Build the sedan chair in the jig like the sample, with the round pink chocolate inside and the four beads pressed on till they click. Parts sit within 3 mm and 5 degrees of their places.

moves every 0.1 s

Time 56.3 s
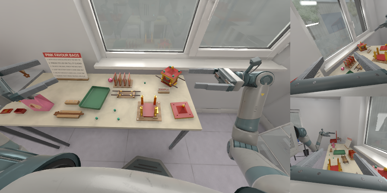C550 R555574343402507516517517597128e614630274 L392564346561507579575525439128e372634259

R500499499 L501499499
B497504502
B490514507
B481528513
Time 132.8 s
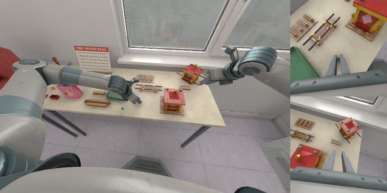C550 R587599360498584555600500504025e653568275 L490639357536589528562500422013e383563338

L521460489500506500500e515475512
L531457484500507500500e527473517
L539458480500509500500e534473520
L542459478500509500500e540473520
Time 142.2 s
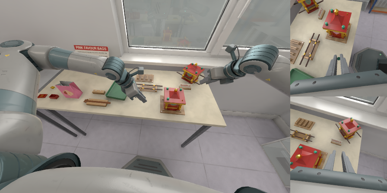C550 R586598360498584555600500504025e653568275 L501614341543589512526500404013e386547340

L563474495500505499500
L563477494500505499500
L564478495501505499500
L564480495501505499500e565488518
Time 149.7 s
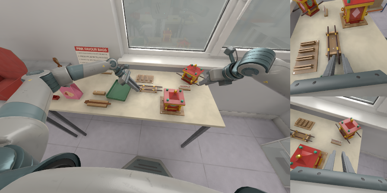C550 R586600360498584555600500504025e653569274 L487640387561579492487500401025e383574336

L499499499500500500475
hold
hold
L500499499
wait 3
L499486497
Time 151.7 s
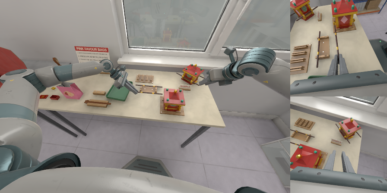C550 R586600360498584555600500504025e653569274 L485633372561579492487500401007e373569330

L511500497
L511500498
L512499498
L515499497
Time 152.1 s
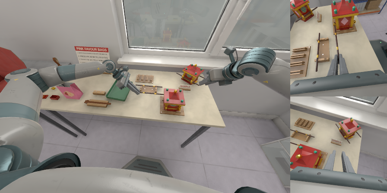C550 R586600360498584555600500504025e653569274 L489633371561579492487500401007e376570332

L526499496
L536499495
L544499494
L544499494
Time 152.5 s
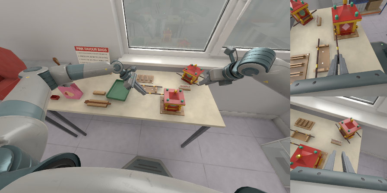C550 R586600360498584555600500504025e653569274 L500633370561579492487500401007e383571337

L537499495
L530499495e524501513
L530499496e525500513
L536499495e530499515
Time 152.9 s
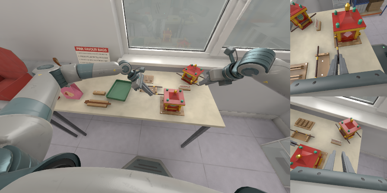C550 R586600360498584555600500504025e653569274 L513633368561579492487500401007e392571342

L540499495
L539498495
L529498495
L518499496
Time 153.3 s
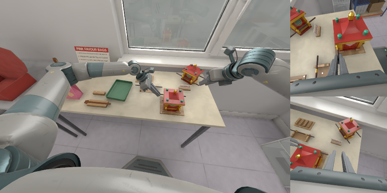C550 R586600360498584555600500504025e652569274 L526633367561579492487500401007e403571347

L508499498
hold
L500499499
hold
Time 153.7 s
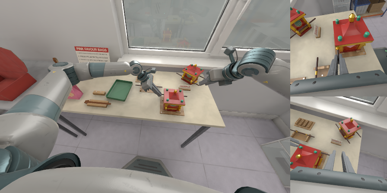C550 R586600360498584555600500504025e653569274 L527633366561579492487500401007e405572347

hold
hold
L499499499500500500513
hold
hold
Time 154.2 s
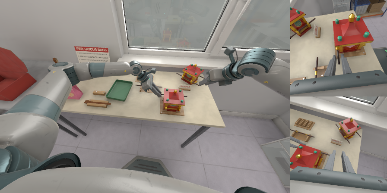C550 R586600360498584555600500504025e653569274 L527633366561579492487500401020e405571347

hold
hold
hold
L492489500
L484478501
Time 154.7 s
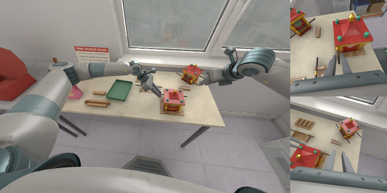C550 R586600360498584555600500504025e653569274 L527633366561579492487500401020e404571347

L478465504
L475460508500500500504
L469463516
L461472525
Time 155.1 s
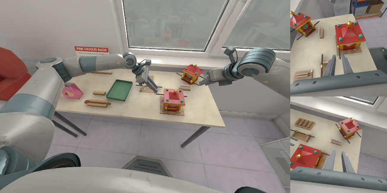C550 R586600360497584555600500504025e653569274 L518620369561579492487500401024e397565346

L455486532
L453498535
L454510536
L456517537e488508492
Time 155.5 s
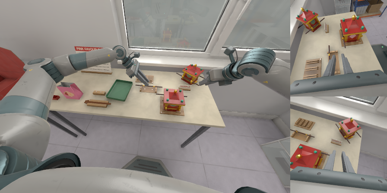C550 R586600360498584555600500504025e653569274 L503618382561579492487499401024e390565342

L458523536
L460527534
L468530528
L477529522
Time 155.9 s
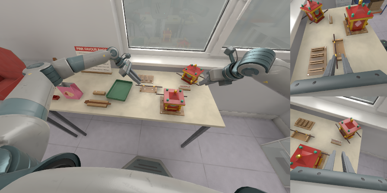C550 R586600360498584555600500504025e653569274 L489627394561579491487499401024e387569340

L488521512
L495510505
hold
hold
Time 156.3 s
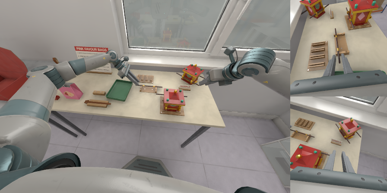C550 R586600360498584555600500504025e653569274 L486633397561579492487499401024e388572340

hold
L504513499
L507524498
L507524498
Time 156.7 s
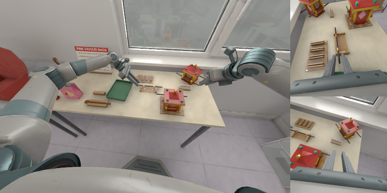C550 R586600360498584555600500504025e653569274 L487636397561579492487499401024e389574340

hold
L501503499
hold
L499499498500500500476
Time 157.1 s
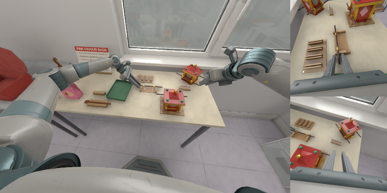C550 R586600360498584555600500504025e653569274 L488640397561579492487500401024e390575340

hold
hold
L500499499
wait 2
L500481498
